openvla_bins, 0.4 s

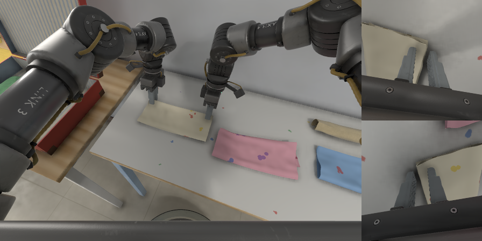R 110 -25 683, -8 74 67, -32 62 -72, 20. L -114 -88 727, -8 73 67, 33 -62 71, 20. Base. Head 0 55. Camera 568, 0 -57 -82

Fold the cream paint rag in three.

129 127 128 128 128 128 47 128 127 129 128 128 128 47 128 128 128 128 128
